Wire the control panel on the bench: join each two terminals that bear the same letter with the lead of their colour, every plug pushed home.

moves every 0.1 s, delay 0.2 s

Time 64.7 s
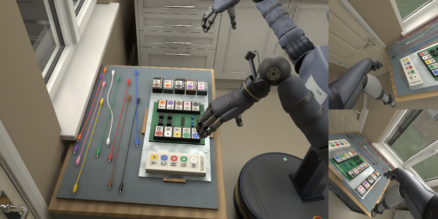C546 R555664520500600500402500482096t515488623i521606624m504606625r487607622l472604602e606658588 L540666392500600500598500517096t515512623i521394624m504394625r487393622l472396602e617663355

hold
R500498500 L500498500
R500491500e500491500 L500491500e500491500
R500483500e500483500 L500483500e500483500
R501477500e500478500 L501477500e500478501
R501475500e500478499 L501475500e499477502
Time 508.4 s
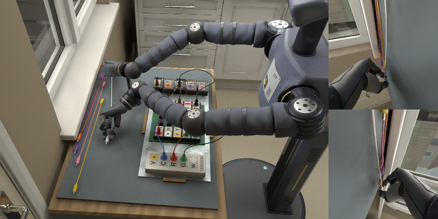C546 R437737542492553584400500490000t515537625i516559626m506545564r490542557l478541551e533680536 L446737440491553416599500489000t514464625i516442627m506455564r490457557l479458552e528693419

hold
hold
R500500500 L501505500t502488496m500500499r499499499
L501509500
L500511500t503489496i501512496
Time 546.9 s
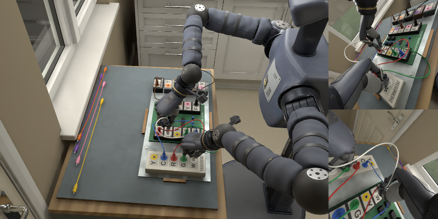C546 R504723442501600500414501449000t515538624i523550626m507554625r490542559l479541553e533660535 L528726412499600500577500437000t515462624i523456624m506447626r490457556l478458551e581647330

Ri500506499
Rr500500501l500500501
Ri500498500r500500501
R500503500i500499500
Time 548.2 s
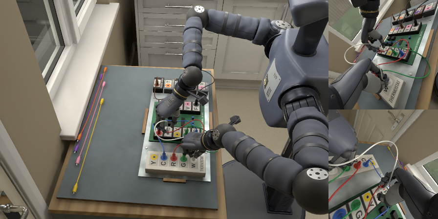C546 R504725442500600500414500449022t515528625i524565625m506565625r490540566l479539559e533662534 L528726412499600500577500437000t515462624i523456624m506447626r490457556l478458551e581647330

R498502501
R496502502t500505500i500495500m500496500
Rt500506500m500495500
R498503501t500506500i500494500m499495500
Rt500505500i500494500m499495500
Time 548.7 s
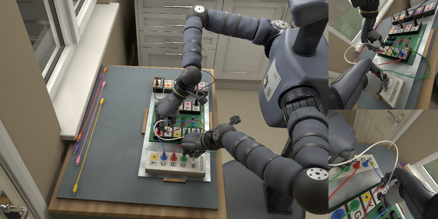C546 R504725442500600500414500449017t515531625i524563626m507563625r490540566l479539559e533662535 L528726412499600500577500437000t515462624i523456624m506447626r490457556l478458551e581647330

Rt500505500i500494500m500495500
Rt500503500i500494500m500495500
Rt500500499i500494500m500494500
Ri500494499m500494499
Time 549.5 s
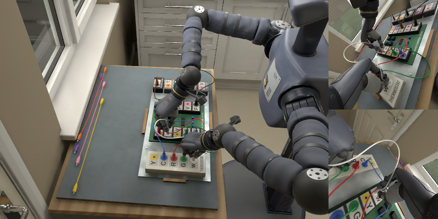C546 R503725442500600500414500449003t515534624i524551626m507554626r490540566l479539559e533662535 L528726412499600500577500437000t515462624i523456624m506447626r490457556l478458551e581647330

Rt500506499i499496499m499498498r500500499l500500499
Rt501508498i499495498m500498498r500500497l500500497
R499501501
Rr500500497l501500497
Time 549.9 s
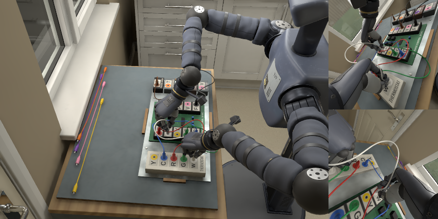C546 R503725442500600500414500449000t515536624i524552626m506549624r490540566l479539559e533662535 L528726412499600500577500437000t515462624i523456624m506447626r490457556l478458551e581647330

Rt501508498i498495499r500500497
Rr500500497l501501498
Rt501506498r500500497l500501498
Rt501507498i498494498m500498500r500501498
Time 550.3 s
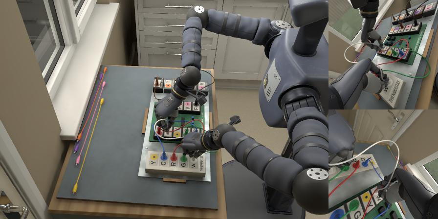C546 R503725442500600500414500449000t515537624i524552626m506547624r490540561l479539555e533662535 L528726412499600500577500437000t515462624i523456624m506447626r490457556l478458551e581647330

Rt501509498i498493498r500501498l500501498
Rt501510497m500497499
hold
R501503500t502511497i498493498r500501498l500501498
R502504500
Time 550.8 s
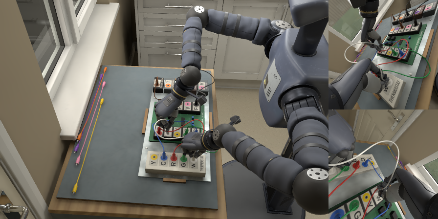C546 R503725442500600500414500449000t514537624i524550626m506545623r490541558l479541553e533662535 L528726412499600500577500437000t515462624i523456624m506447626r490457556l478458551e581647330

R502506501
R501508501m499498500r499501499
hold
hold
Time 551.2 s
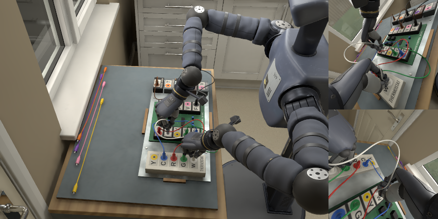C546 R504725442500600500414500449000t515538624i524551626m506545623r490542557l478542551e533662535 L528726412499600500577500437000t515462624i523456624m506447626r490457556l478458551e581647330

hold
hold
R501506501t502512496i498491497m500498499r500501500 L501505499t501487496i498503499m499509496
R501507500t503516494i497489496m500496497 L501506498t502485495i498504498m499510495
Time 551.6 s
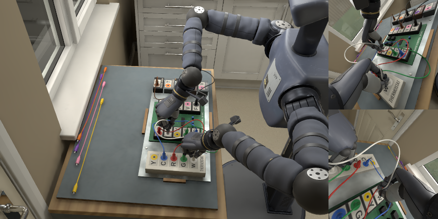C546 R504726442500600500414500449000t514539624i524551626m505544624r490542556l478542551e533663535 L528726412499600500577500437000t515462624i523456624m506447626r490457556l478458551e581647330

R501509500t502517494m500495497 L501507497t502484495i498505498
R501510500t502517494 L500508497m500511495
R500511501 L500509498t502484494
R500512501i496491496 L500510498
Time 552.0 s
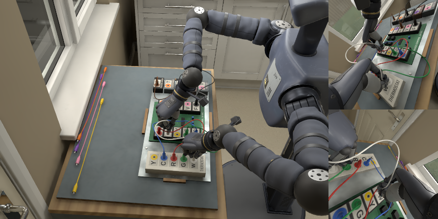C546 R505726442500600500414500449000t516540624i524548625m506544623r490543556l478542551e533663535 L528727411499600500577501436000t515461624i523456623m506447626r490457556l478458551e582648330

L500511498
Rt500512496i497493497m499498500
R499512501t500506498i498495498m500501501r500499501l500499502
R499512501r500499503l501499503
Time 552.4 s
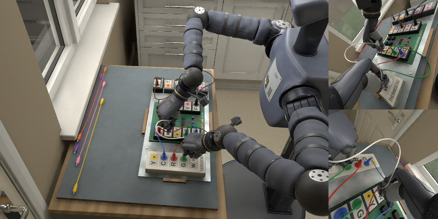C546 R505727442499600499414499449000t516540624i524549625m506543622r490543556l478542551e533663535 L528727411498600500577501436000t515460624i523456623m506446627r490457556l478458551e582648330

Ri499495498r500499503l501499503
R499510501t499507498r500499503 L500510498
R500504500e500496498 L500506499t501491497i500499500m499506496r500501502l500501501
R499495499m500501501 L500502500t501503500i502489502m500496498r500501503l500501502
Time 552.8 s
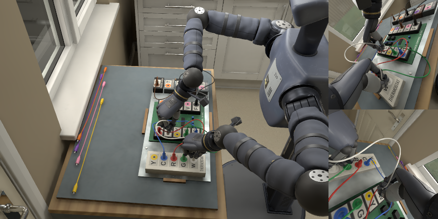C546 R505727442499600500414499449000t517540624i524547625m506542622r490542559l479541554e533664535 L528727411498600500577501437000t515460624i523456623m506446627r490457556l478458551e582649330

R499491499t499508497r500501499 L500500500t500511501i501480502m500490499r500502508l501502507
R500490499t499507498i498497499 L500499500t500512501i501478502m501489500r500501505
R500493500t499502499i500501500m500505501r500500501l500500501 L499497500i500480501m500490501
R500496500t499494500i500509501m501514502r500498503l500500502 L499495500t500503500i499492500m500492500r500500502l500500502
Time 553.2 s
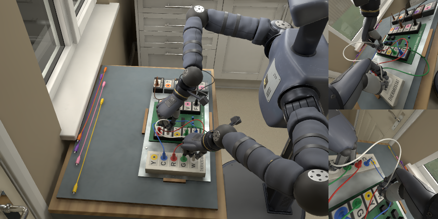C546 R505725442500600500414501449000t516540624i525548625m506544624r490542560l479541554e533661535 L528727411500600500577500437009t515466624i524444625m506440625r490459562l479460556e582648330

R500497501t499489500i500515500m501519501r500499505 L499494500m500494500
R500497501t499490500i500518500m500516501r500499505l500500502 L498494498m500495500r500500502
R499496504i500513499r500500502 L497493494r500500502
R498496507t500497500i500506499r500500501l500500502 L495492491i500501500m500498501
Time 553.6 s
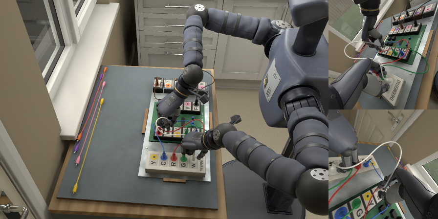C546 R505723442500600500414500449011t515533624i524557626m507560625r490540564l478541556e533660535 L528725411500600500577500437024t515472624i523432625m506433625r490459564l479460559e583647330

R496497513i500501500 L495493489i501502500m500502501
R495497518r500500501 L494495485m500504500
R498495522l500499501 L496494481i500502500
R501493523e508494522 L499493478e525517491
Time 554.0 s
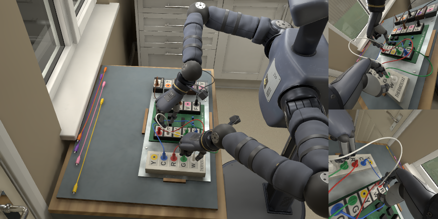C546 R504721447500600500414501449022t515529624i524566625m506565625r490540566l478540558e534659538 L526721406500600500577500437025t515472624i524433625m506431626r490459566l479460559e587648329

R504492524e510492523 L502492476m500501500e526499496
R506491524l501499501 L503491476e524486501
R505493521 L502491480e519484503
R503495515 L502494486
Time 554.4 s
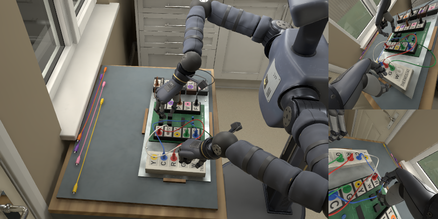C546 R504718457500600500414500449022t515528624i524566625m506565625r490540566l478539559e538657548 L525718397500600500577500436022t515472624i523435625m506434625r490459566l479460559e597652326

R501497507 L501498492
hold
hold
hold
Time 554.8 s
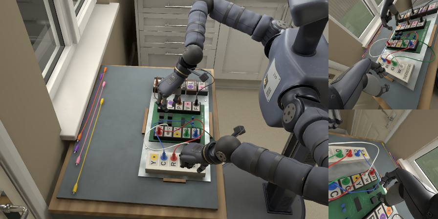C546 R506716462500600500414500449022t515528624i524566625m506565625r490540566l479539560e541656554 L526716392500600500577500437022t515472624i523435625m506434625r490459566l479460559e603647327

hold
hold
L500500501
hold
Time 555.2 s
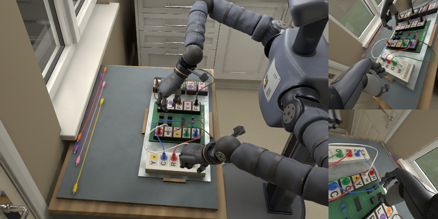C546 R506716462500600500414500449022t515528624i524566625m506565625r490540566l479539560e541656554 L526716391500600500577500437022t515472624i523435625m506434625r490459566l479460559e603647327

hold
hold
hold
hold
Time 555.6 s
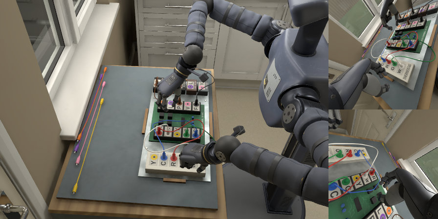C546 R506716462500600500414500449022t515528624i524566625m506565625r490540566l479539560e541656554 L526716392500600500577500437022t515472624i523435625m506434625r490459566l479460559e603647327

Lt500501501i500498501m500501500
Lt500509502i499488503m499508494
Lt500523502i497474502m499521476
Lt500533499i494467498m500521459
Lt500530497i494473496m501511463
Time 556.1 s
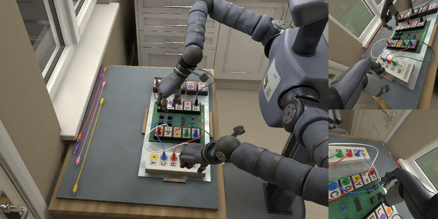C546 R506716462500600500414500449022t515528624i524566625m506565625r490540566l479539560e541656554 L526716392500600500577500437029t515478626i523426628m505441621r490459566l479460559e603647327

Li495486496m501500477
Li497495498m500499490
Lm500500495
hold
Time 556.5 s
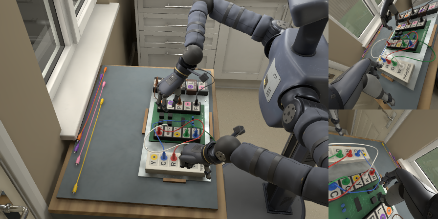C546 R506716462500600500414501449022t515528624i524566625m506565625r490540566l479539560e541656554 L526716392500600500577500437069t515511624i516397625m506456578r490459566l479460559e603647327

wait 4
Rt500498501i500503501m500499499
Rt499488503i498514503m499489490
Rt500474502i497528502m499479473
Rt500466499i494532498m500482463
Rt501472496i494524495m501493465
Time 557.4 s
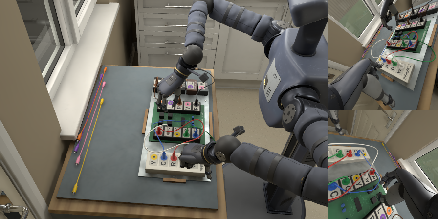C546 R506716462500600500414500449027t515524626i524571627m506561622r490540566l479539560e541656554 L526716392500600500577500437070t515512623i515397624m506457574r490459566l479460559e603647327

Ri494512496m501499478
Rm501499490
Rm500499496
hold
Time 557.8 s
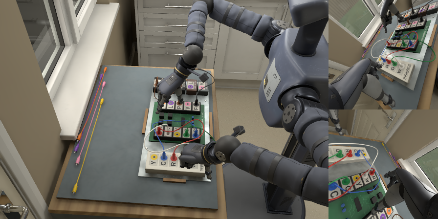C546 R506716462500600500414500449069t515490624i517603625m506544579r490540566l479539560e541656554 L526716392500600500577500437070t515512623i515397624m506457574r490459566l479460559e603647327

hold
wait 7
L501500500e501507498
Le503515495
Le502519495
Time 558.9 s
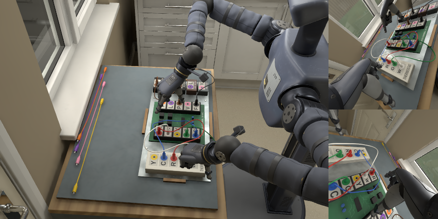C546 R506716462500600500414500449072t515488623i515604624m506543575r490540566l479539560e541656554 L526716392500600500577500437070t515512623i515397624m506457574r490459566l479460559e603647327

Le500520496
R500500500 Le501517496
R498496501t500508501i500492501 L498496500499499500500t500488501i500508501
R496490502502500501500t500512501i500488501 L494489500499497501500t500484501i500512501
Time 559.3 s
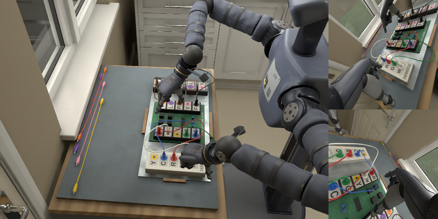C546 R506716462500600500414501449072t515488623i515604624m506543575r490540566l479539560e541656554 L526716392500600500577500437070t515512623i515397624m506457574r490459566l479460559e604654325

R491478503504501502500t500515501i500489500 L487478500497495501500t500486501i500510500
R486466503505501503500t499513500i500493499 L480467500496494502500t500488500i500506499
R481463505506501504500t499513500i500491499 L474464499495492502500t500487500i500508499e451570505
R477468507507501504500t500513500i500488500 L469468498495491502500t500488500i500511500
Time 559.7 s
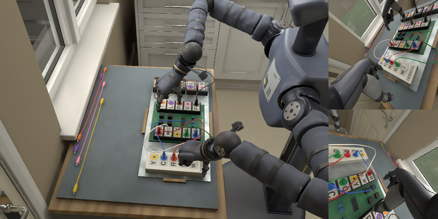C546 R504712463499600503414501449053t515500624i515592626m506543575r490540566l479539560e541653553 L523711392499600497580499440049t515497624i515409626m506457574r490459566l479460559e601661324

R472477509507501503500t500512500i500488500 L462476499494491502500t500489500i500511500
R467489511506501503500t500510500i500488500e499492491 L455489500494492501500t500491500i500512500
R463498513506501504500t500509500i500488500 L449498500495493501500t500492500i500512500
R461503513506501504500t500508500i500488500 L446503498495493502500t500491500i500513500
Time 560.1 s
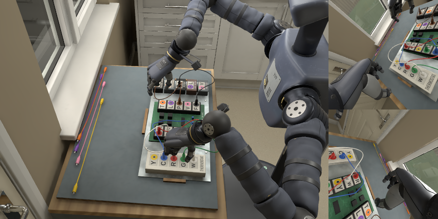C546 R494698466494599513413501450031t515516624i515579625m506543575r490540566l479539560e542645550 L510698390497600491587498451029t515483625i515420626m506457574r490459566l479460559e578686329

R461505513505501503500t500509500i500495500 L445505497495493502500t501499499i500504499
R461505513505501503500t500503500i500496500 L445506497495493502500t501492498i501509498m500500498r500500498l500500499
R461504513505501504500t500504500e494504487 L445505497495493503500t500499500i500501500m500499500r500501500l500501501
R461505513506501504500t501503499i501494499m500500499r500500499l500500499e494504485 L445505497495493503500t500496499i500505499r500500499l500501500
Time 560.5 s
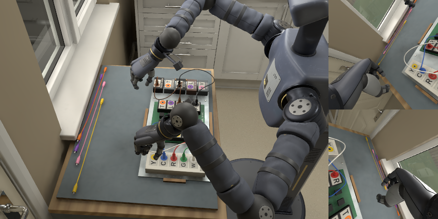C546 R477698472489597521412501452014t515526624i515566626m506543575r490540566l479539560e540646546 L487698390497599484592496461013t515474624i515434626m506457574r490459566l479460559e559692341

R461506513506501504500t500502500i500499500m500501500l500501500e493508484 L446507497495493503500t501493499i501508498m500500498r500500498l501500498
R463510512505501503500m500501500e492511483 L447511497495493503500t500501500i500499500m500500501r500500501l501500500
R465515512505501503500m500500501e493512483 L450516497495493503500t500498500i500501500m500501500r500500501
R468522511506501504500 L455523497495493503500t499503502i499495502m500500502r500500502
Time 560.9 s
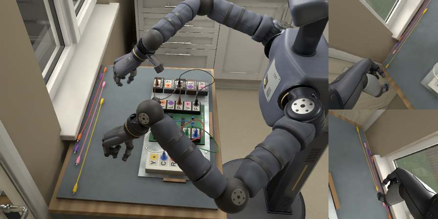C546 R459700478485594530412501453008t515530624i516562625m506544574r490540566l479539559e537649539 L463700388497597477596496471006t516469623i516440624m506456573r490460565l479461559e545691353

R471527509506501504500l500499500 L458528497495493503500t500498500i500501500m500499500r499500500
R472531508505500504500 L460532497495493503500t499502501i499497501m500500501
R473532508505500504500m500500499r500500501 L461533497495493503500t500501500
R474531509505501504500 L463532497495493503500
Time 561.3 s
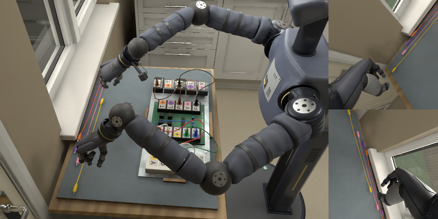C546 R445709483482591538411501455009t515530625i515564626m506544575r490540566l479539560e533656531 L443708387497596471598497482007t515469624i516438625m506456574r490460566l479461559e536690366

R478526508505501503500 L468527497495495503500
R484518505 L477519497496496503500
R491510502502500502500 L487512497
R497504501 L495505497
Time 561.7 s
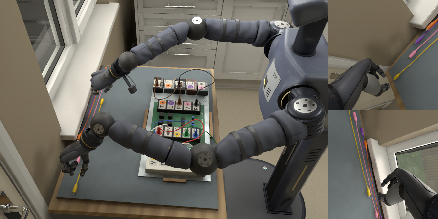C546 R433722487478587545410501456009t515530625i515564626m506544574r490540566l479539560e531667521 L428721387498594465600499492009t515470624i515436626m506457575r490460566l479461559e529688381

hold
hold
hold
hold
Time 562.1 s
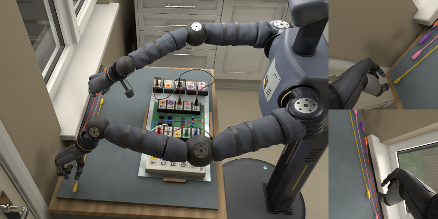C546 R431725487477586546410500456009t515530625i515564626m506544574r490540566l479539560e531670518 L424724386498593463600500494009t515470624i515436626m506457575r490460566l479461559e527687385

hold
hold
L499500499
hold
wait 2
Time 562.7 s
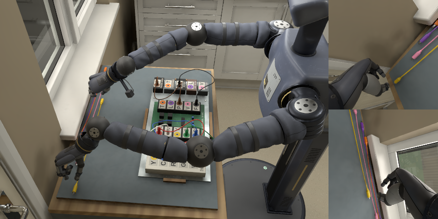C546 R431725487477586546410500456009t515530625i515564626m506544574r490540566l479539560e531670518 L424725386497593463600500494009t515470624i515436626m506457575r490460566l479461559e527687385

R503504498503499502500
R506511495507498503500
R509518492511497505500e500501496
R511522490513495507500
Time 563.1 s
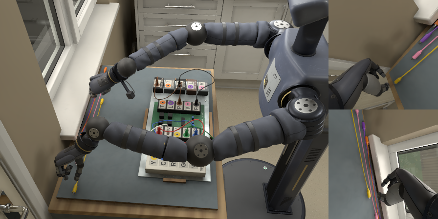C546 R432726487475584549411500455009t515530625i515564626m506544574r490540566l479539560e531670518 L424725386497593463600500494009t515470624i515436626m506457575r490460566l479461559e527687386

R507521492512495507500
R501519495508497505500e500517492
R495514498504499502500e501520491
R494512500e501517491
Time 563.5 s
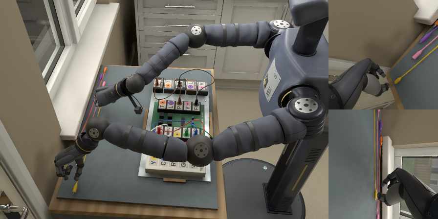C546 R434734484464571560414500449009t515530625i515564626m506544574r490540566l479539560e531672516 L424725386497593463600500494009t515470624i515436626m506457575r490460566l479461559e527687386

R497509501e501512496
R502508500e501509502
R509505500e500506511
R514502499e500503517
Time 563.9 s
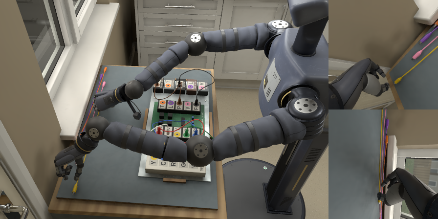C546 R433739484464570562414500449009t515530625i515564626m506544574r490540566l479539560e531679513 L424724386497593463600500494009t515470624i515436626m506457575r490460566l479461559e527687386

R520501499
R525500498
R527500498i500498499
R527500498
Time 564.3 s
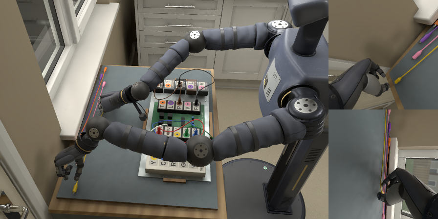C546 R440740483463570561414500449010t514530624i515565626m506544574r490540566l479539560e531680520 L424725386497593463600500494009t515470624i515436626m506457575r490460566l479461559e527687386

R527500498
R526499498
R522497499t501499500i500501500e501492510
R517494499t501500500
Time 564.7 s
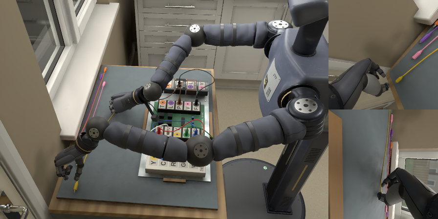C546 R451740482463570561414500449008t514530624i515563625m506544574r490540566l479539560e532678528 L424725386497593463600500494009t515470624i515436626m506457575r490460566l479461559e527687386

R508489500499502499500
R500485501497504499500
R495484504494508498500
R493485506491512497500
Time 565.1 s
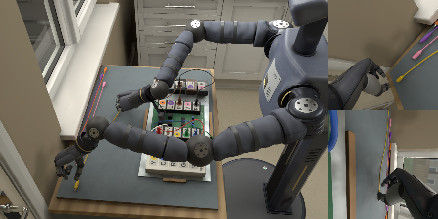C546 R457737482465571561413499450009t515530624i515564625m506544574r490540566l479539560e532675531 L424724386497593463600500494009t515470624i515436626m506457575r490460566l479461559e527687386

R492487507489513497500
R492488507489513497500
R492488508489514497500
R492487508489514497500
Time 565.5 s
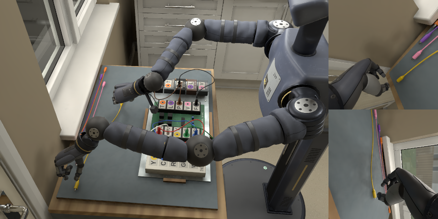C546 R455731484478580555406497466009t515530624i515564625m506544574r490540566l479539560e532673532 L424725386497593463600500493009t515470624i515436626m506457575r490460566l479461559e527687386

R492488508489514496500
R493488508489513497500
R494490506491511498500
R496493505494508498500e499495497
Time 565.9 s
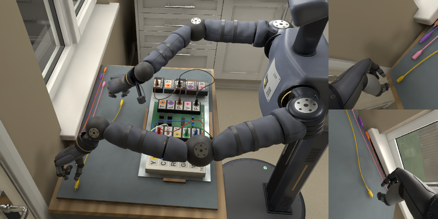C546 R452726487493590544401499487009t515530624i515564625m506544574r490540566l479539560e532673531 L424725386497593463600500493009t515470624i515436626m506457575r490460566l479461559e527687386

R498497502497504499500
hold
hold
hold
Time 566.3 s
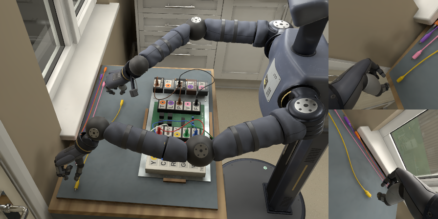C546 R450724489499593537400500497009t515530624i515564625m506544574r490540566l479539560e532671530 L424725386497593463600500494009t515470624i515436626m506457575r490460566l479461559e527687386

hold
R501502500503500500500 L501502502497501500500
R502505500507500500500 L501504503493502501500
R502509499511501500500 L501508505488503502500
R502511498514501500500 L501510506485504502500
R503512498516501500500 L502512506484505503500
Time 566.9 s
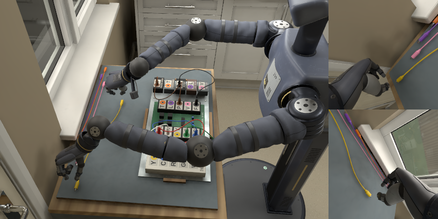C546 R451725489499591542400500497009t515530624i515564625m506544574r490540566l479539560e531672528 L424725386496591458600501492009t515470624i515436626m506457575r490460566l479461559e528688386

R503511499516501500500 L502512506483505503500
R503511499516501501500 L502512506483505502500
R503512499516501501500e502516476 L502512507483505502500
R503513499516501500500e503522474 L502512506483505503500
